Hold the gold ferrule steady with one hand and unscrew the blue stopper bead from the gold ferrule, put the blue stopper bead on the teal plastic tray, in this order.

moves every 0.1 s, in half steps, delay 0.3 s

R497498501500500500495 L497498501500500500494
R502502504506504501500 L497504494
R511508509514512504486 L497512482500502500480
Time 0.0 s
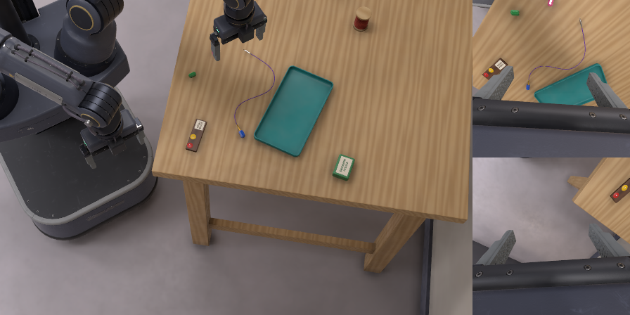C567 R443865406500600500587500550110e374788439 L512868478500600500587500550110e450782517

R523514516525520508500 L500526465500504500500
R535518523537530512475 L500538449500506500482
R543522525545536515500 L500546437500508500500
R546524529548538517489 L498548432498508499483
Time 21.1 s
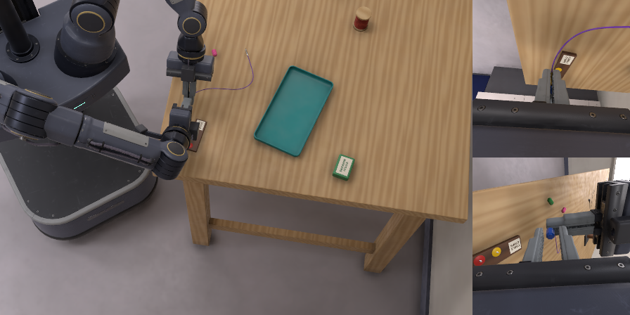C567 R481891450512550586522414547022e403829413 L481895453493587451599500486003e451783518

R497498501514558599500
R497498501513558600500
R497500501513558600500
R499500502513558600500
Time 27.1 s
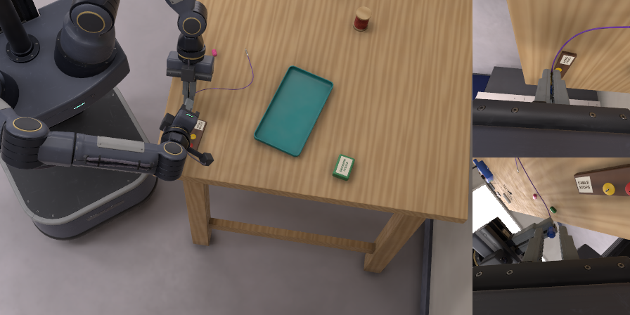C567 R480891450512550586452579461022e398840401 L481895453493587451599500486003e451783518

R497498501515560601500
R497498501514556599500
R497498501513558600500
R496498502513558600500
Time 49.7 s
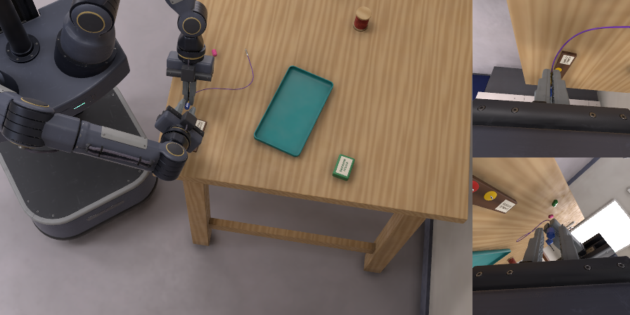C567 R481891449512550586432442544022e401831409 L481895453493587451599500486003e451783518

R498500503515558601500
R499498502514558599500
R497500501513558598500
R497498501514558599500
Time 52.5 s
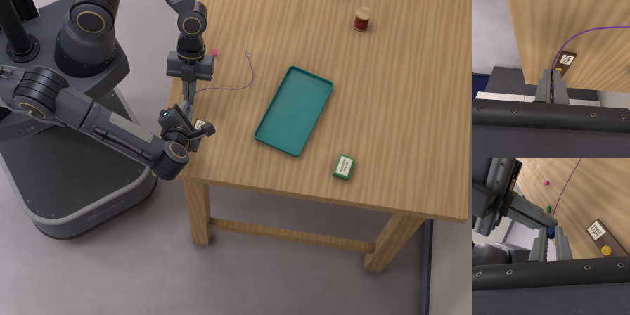C567 R481891450512550586561565454011e407827424 L481895453493587451599500486003e451783518

R497496501488440398500
R497498501487442400500
R497496501487440400500
R497496501487440400500e496508486
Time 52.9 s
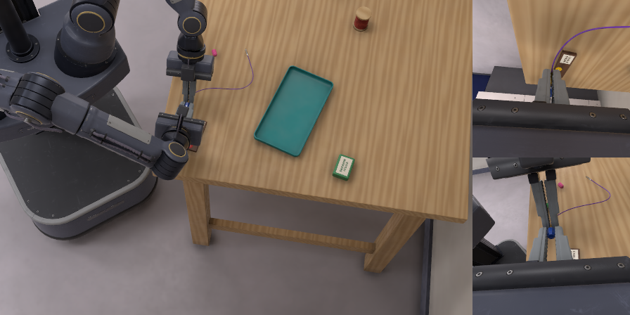C567 R481891450512551585599497488011e406827420 L481895453493587450599500486003e451783518

R497496501488440398500
R496496500487442400500
R496498500487442400500
R496498500487440400500
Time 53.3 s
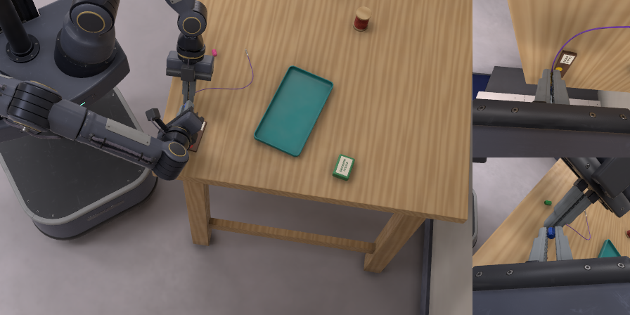C567 R481891450512551585566431531011e404829416 L481895453493587450599500486003e451783518

R496498500487440400500
R496498500486440397500
R496498500487442400500e495508485
R497498498487442400500
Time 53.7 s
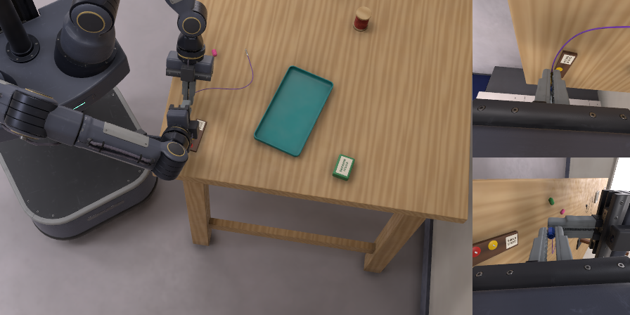C567 R481891450512550586486415552011e403830412 L481895453493587451599500486003e451783518

R497498498487440400500
R497498498485440399500
R497498498487442400500
R497498498488442398500
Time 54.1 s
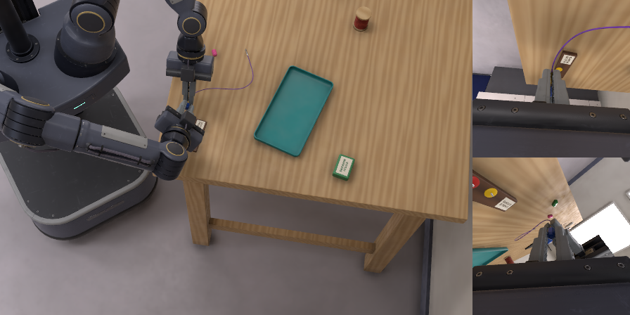C567 R481891450512550586416460536011e401832409 L481895453493587451599500486003e451783518

R497498498487442400500
R497498498486442401500
R497496498487446407500
R498498496493466440500
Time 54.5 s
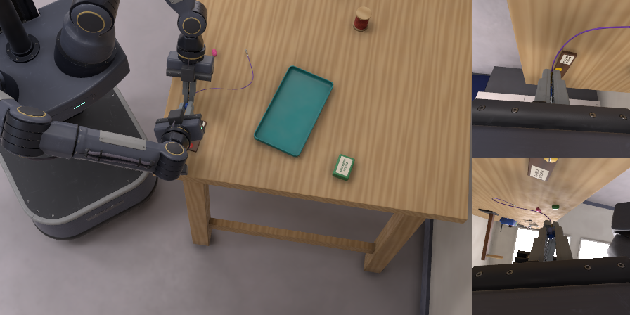C567 R481891450512550586406534494011e400835404 L481895453493587451599500486003e451783518

hold
hold
R498496499500500500500
R498496499500500500511
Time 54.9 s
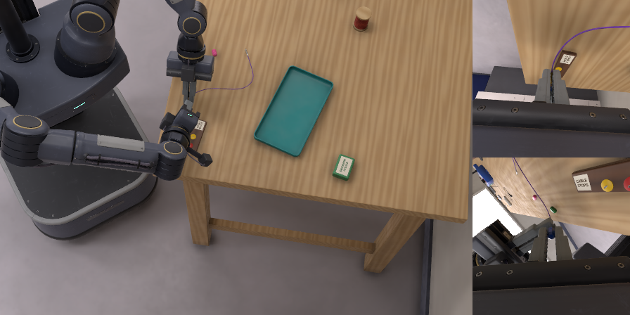C567 R480891450512550586451578461011e398839401 L481895453493587450599500486003e451783518

hold
hold
hold
hold
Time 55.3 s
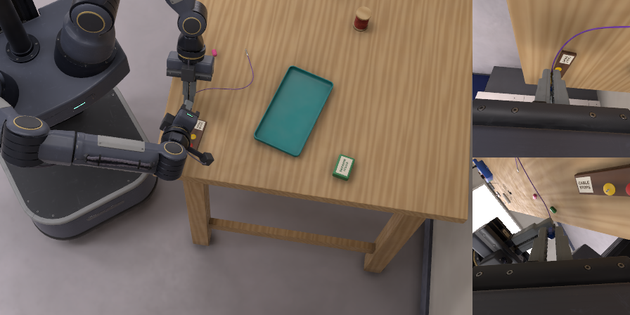C567 R481891450512550586453579460011e399839401 L481895453493587450599500486003e451783518

hold
R497500501500504507500
R497500501505526542500
R497498501511548580500
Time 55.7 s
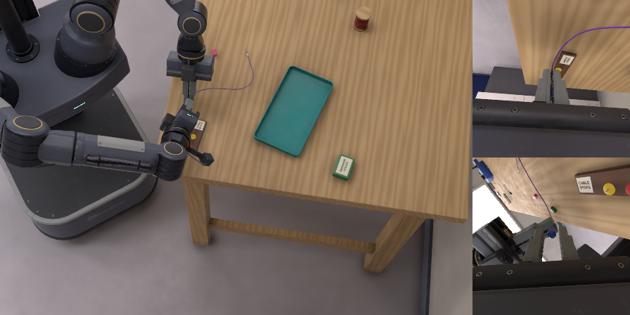C567 R481891449512550586452579461022e398839401 L481895453493587451599500486003e451783518

R496498500514558599500
R497498501514560603500
R497496501515560601500e511478525
R497496501516560604500
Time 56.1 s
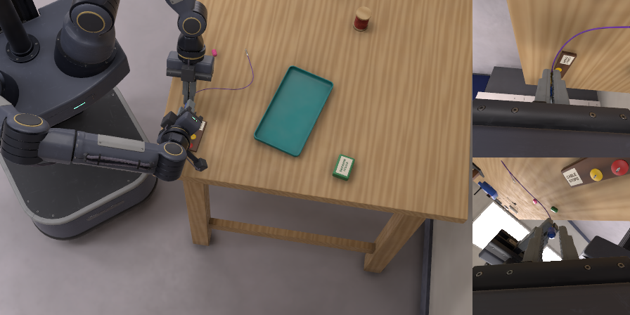C567 R481891449512550586425561475022e399837402 L481895453493587451599500486003e451783518

R496498500514560603500
R498498499514560603500
R498498499515560606500
R497498501516560604500
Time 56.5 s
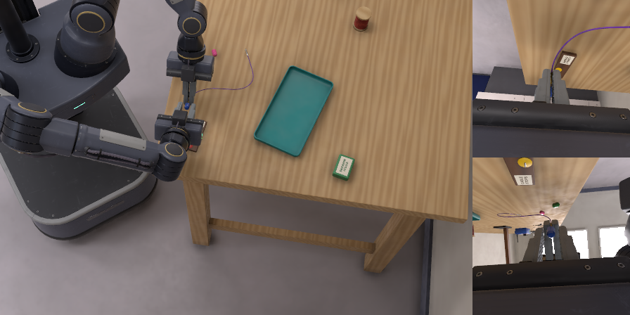C567 R480891449512550586403490520022e401833407 L481895453493587451599500486003e451783518

R497498501514560603500
R497498501514556596478
R497498501507534560500
R497498501503514523500
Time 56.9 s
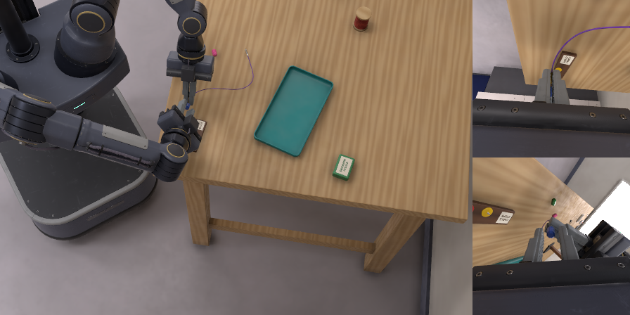C567 R481891449512550586454426549022e402831411 L481895453493587451599500486003e451783518

R497498501
hold
hold
R497498501500494493500
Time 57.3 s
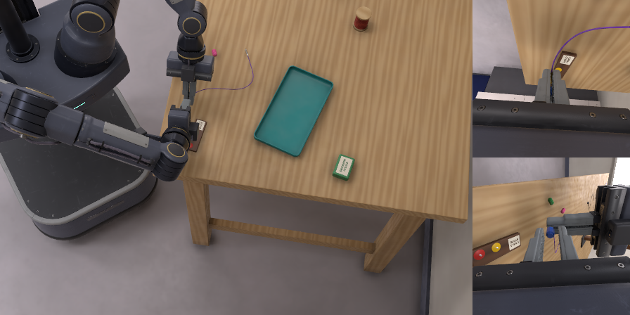C567 R481890449512550586506414550014e403829413 L481895453493587451599500486003e451783518

R497498501495474458500
R497498501489452420500
R497496501487442400500
R497496501486442397500
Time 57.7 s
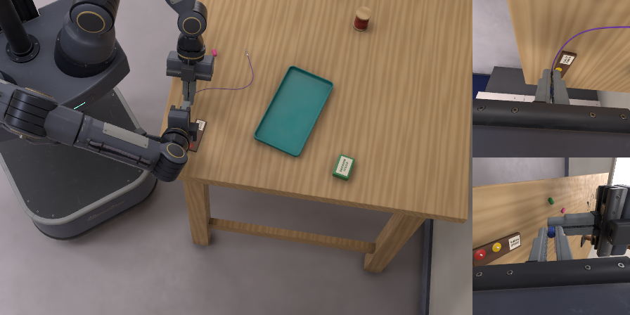C567 R480891449512550586503414550011e403829413 L481895453493587451599500486003e451783518

R496496500486440397500
R497496498486440397500
R498496499487440395500e495512485
R498496499486440397500
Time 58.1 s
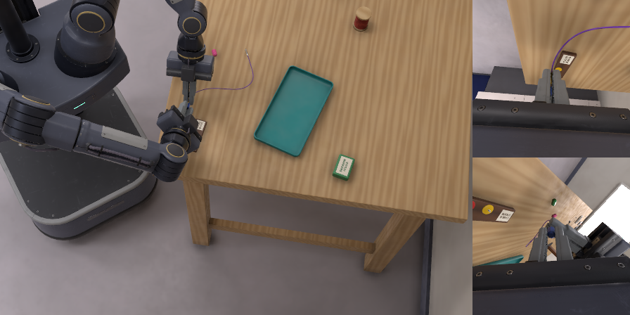C567 R480891449512550586432441544011e401831409 L481895453493587451599500486003e451783518

R497496498484440396500
R496498500487440395500
R497498501487438395500
R498498499486444404500
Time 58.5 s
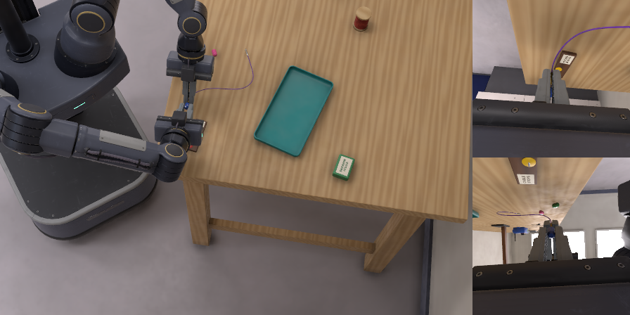C567 R480890448512550586401512507011e400834406 L481895453493587451599500486003e451783518

R498498499491464439500
R497498501497488477500
hold
hold
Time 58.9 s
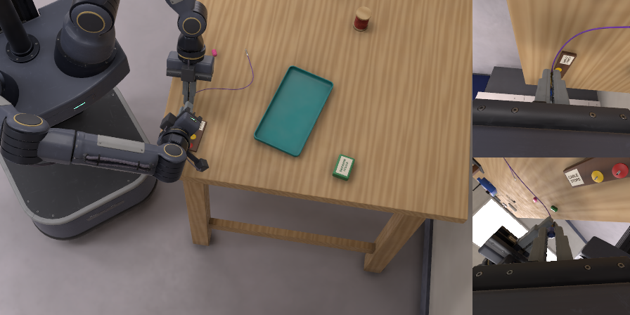C567 R480890448512550586443574465011e398838402 L481895453493587451599500486003e451783518

R495492485
R492484470 L500498500500498500500
R492486463501502505500 L512502495506492501500
R492490465501506510500 L528506491515484502500
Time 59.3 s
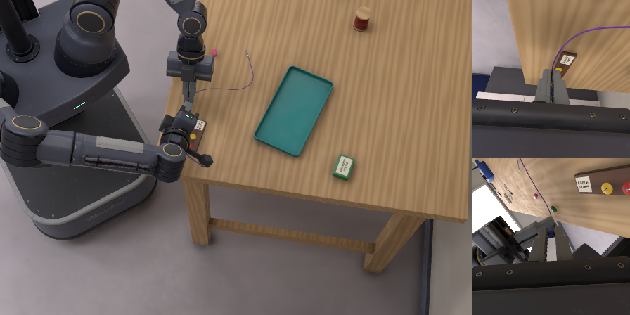C567 R480890448512550586453579461011e398838401 L481895453493587451599500486003e451783518

R494496478503510518500 L548508486523476504500
R496496491504514525500 L558510483527468504500
R499498502503520534500 L569512480534462506500
R498498503505524542500 L579514476539456504500
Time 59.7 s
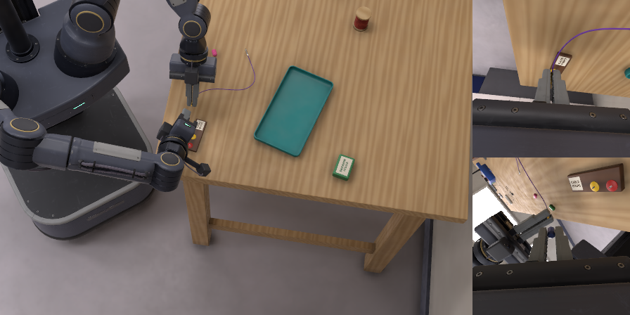C567 R479888441512550586449577462011e397838399 L484896452495589455600502492003e454784517

R497500501508530551500 L581516476542456504500
R497500501507534560500 L578518478539456504500
R496496502510538566500 L557528485529466503500
R496498502512542572500 L530542492516482500500
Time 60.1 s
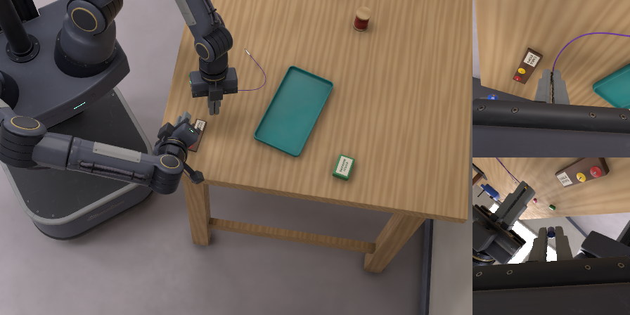C567 R479887440512550586427563474011e397837400 L500899448500597477598505519003e466789509

R497498501510546578500 L509544496507492500500
R497498501511548585500 L500536500502498501527
R497498501513552589500 L497522501500500500500
R497498501512554590500
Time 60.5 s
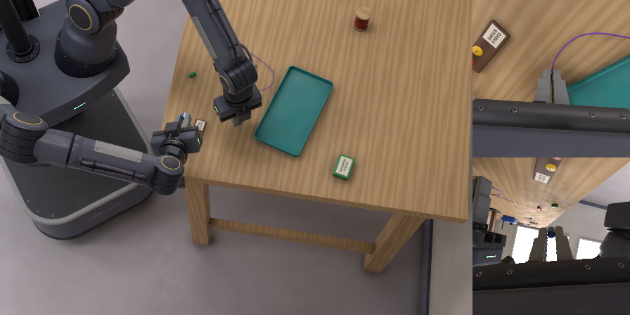C567 R479888440512550586402520502011e398835402 L513905444500600499590500543003e477797494

R497498501514556596500
R497498501514556596500e512490523
R497498501515558601500
R496498502515558601500
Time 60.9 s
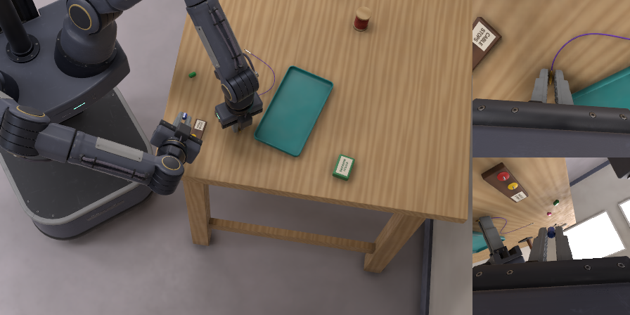C567 R479888440512550586419456538011e399833405 L513911444500600500590500544017e480799492

R497500501513558600500 L497486501
R497498501513558600500 L497468501
R496498502513560600500 L499446506
R496498502513560600500 L499428513500500500506
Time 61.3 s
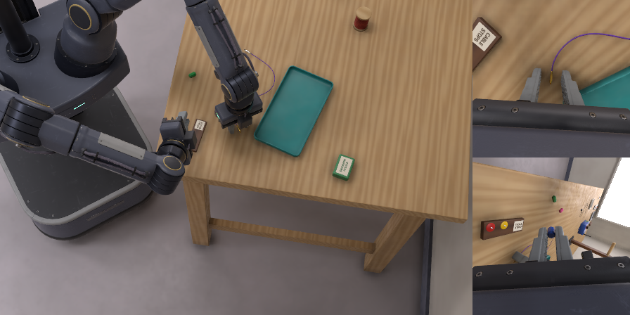C567 R479888440512550586490415551011e401831409 L513911444500600500590500544030e479799492

R497498501514556596500 L495424532
R500498500514554591500 L496428551500500500510
R510500503511558588500 L497430565
R523504504506564582500 L495432571500500500505
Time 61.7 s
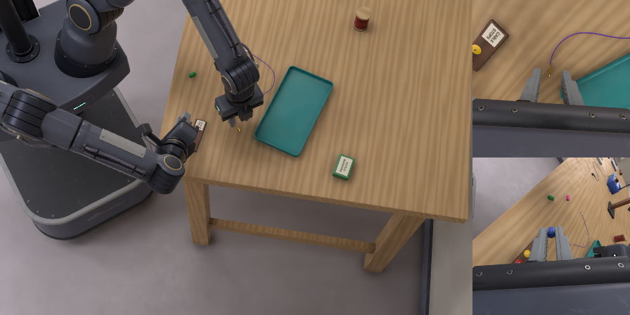C567 R479888440512550585570435529011e402829413 L513901445500600500590500544030e475795496

R544506505499570569500 L495436571
R562508504492576558500 L495436571500500500504
R576508505490580545500e511470560 L495438569
R582510506491582536500 L496440567
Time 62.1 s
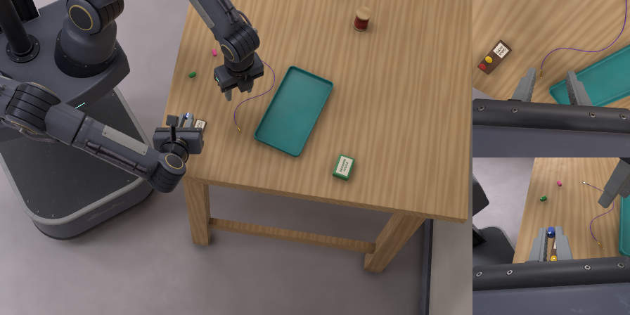C567 R482888440516552584599492487011e404828416 L513886458500600500590500544044e465788507

R586510504490582524500 L496450555
R584508503489576515500 L497466537
R582506502488566505500 L498482520
R582508502483560497500
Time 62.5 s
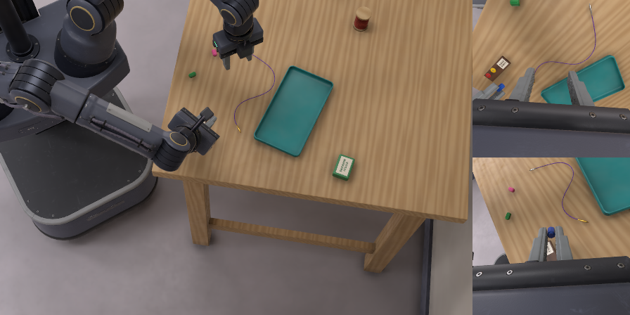C567 R498890441538566565572523435011e407823428 L512872473500600499590500544048e453783516

R582506499477554491500
R581504501471546486500 L497498501
R575512502470536485500
R563524502471528486500
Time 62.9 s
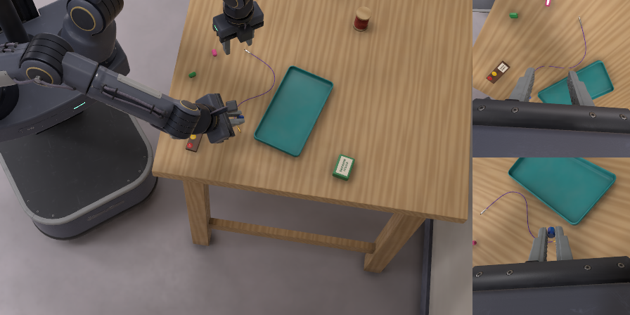C567 R516893442559573534529520406011e411823443 L512868478500600500590500544048e449782518

R538534502481518489500
R514536504
R500522500
R497510501
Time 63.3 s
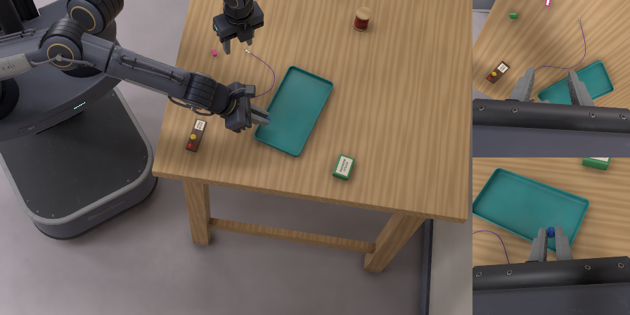C567 R532896441570571501503499400011e416836459 L512868478500600500590500544048e449782518

hold
hold
R497506501
R498514499
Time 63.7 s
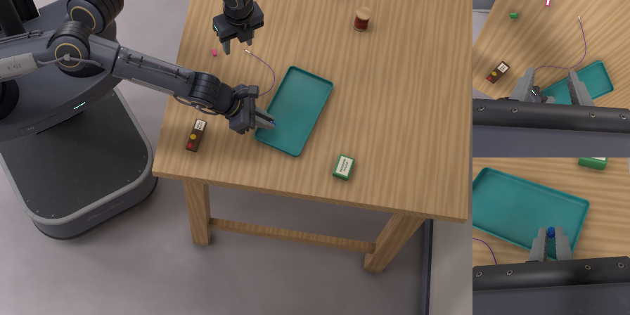C567 R534901442572569496499495400011e418841461 L512868478500600500590500544048e449782518

R498520499
R500520500
R500518500
R498514499499500502513
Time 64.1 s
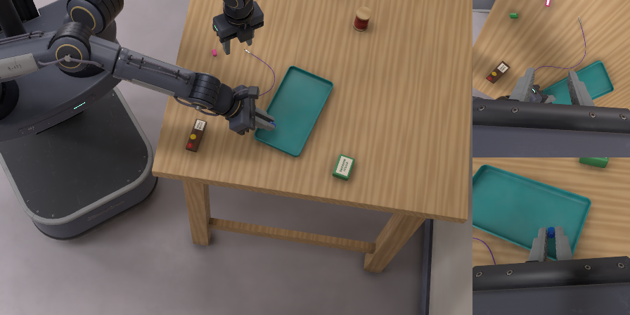C567 R534903442572569496499495400011e418842461 L512868478500600500590500544048e449782518

R498508499
hold
hold
hold
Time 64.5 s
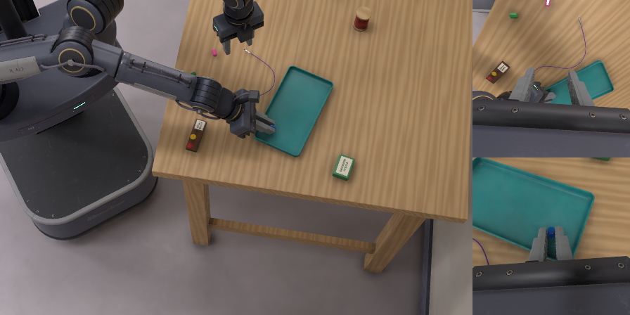C567 R535907442572570496499495400011e419845460 L512868478500600500590500544048e449782518

hold
hold
hold
R492480502
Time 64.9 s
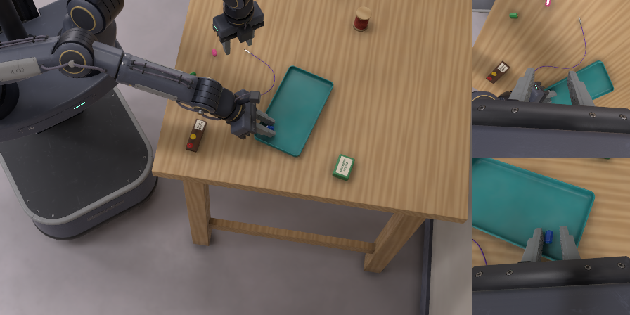C567 R535908442571570496500495400024e419846460 L512868478500600500590500544048e449782518

R485460503
R479442504
R472436500500500500515
R458430501
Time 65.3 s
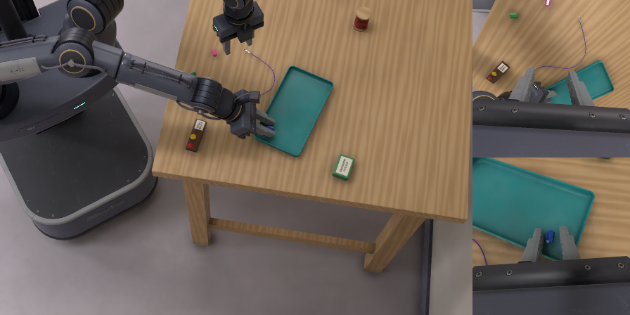C567 R535907442571570496499495400024e419845460 L512868478500600500590500544048e449782518

R441426502500500500529
R433430507e451410525
R431434506500500500519
R447448504
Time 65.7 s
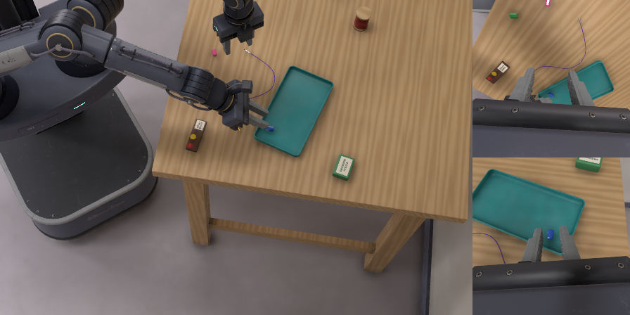C567 R529893442572570496499495400027e414829463 L512868478500600500590500544048e449782518

R464466502
R481482501
hold
hold
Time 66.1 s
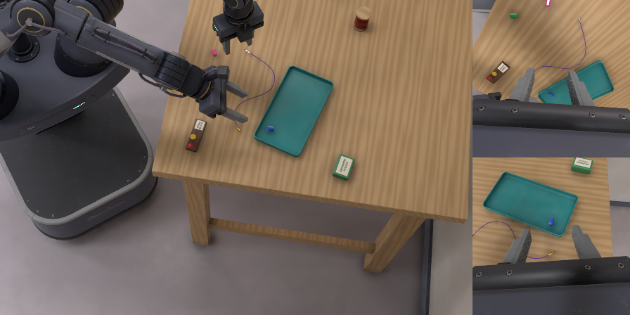C567 R516880443572569496500495400060e403812467 L512868478500600500590500544048e450782518

hold
hold
hold
hold
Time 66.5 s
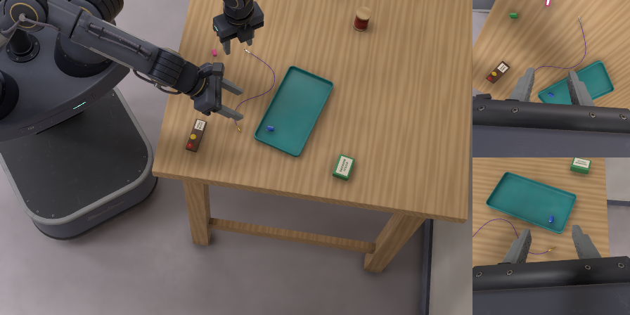C567 R514878443572570496499495400060e401810467 L512868478500600500590500544048e450782518

hold
hold
hold
hold
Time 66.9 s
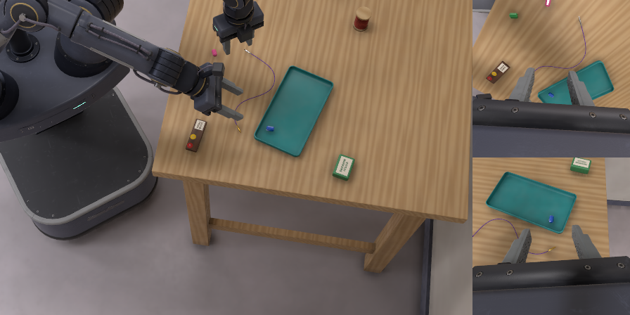C567 R514878443572570496499495400060e401810467 L512868478500600500590500544048e450782518

hold
hold
hold
hold
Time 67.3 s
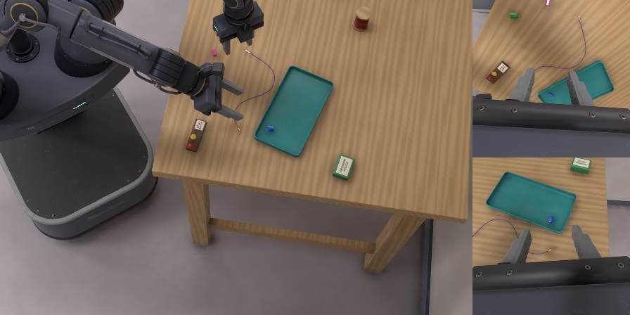C567 R514878443572570496499495400060e401810468 L512868478500600500590500544048e450782518

done
